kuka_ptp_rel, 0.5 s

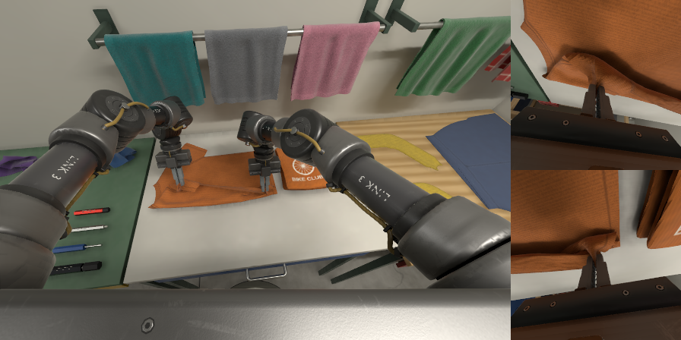R joints 79 -20 -146 33 -65 55 -39, 511 -37 898, -43 -5 -90, 13 -99 -1, 4. L joints 82 9 -142 41 -72 54 -53, 525 285 916, -51 -7 -86, 13 -99 0, 4. Torso joints 872. Base. Head 0 54. Camera 123 0 1558, 58 0 -81, 0 -100 0

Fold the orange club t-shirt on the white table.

R: PTP_REL {A1 1.55, A2 5.35, A3 13.16, A4 10.27, A5 -5.46, A6 -12.83, A7 0.61}
R: GRIP(1.4)
L: PTP_REL {A1 2.40, A2 7.93, A3 13.02, A4 14.91, A5 -3.15, A6 -13.67, A7 5.83}
L: GRIP(1.6)
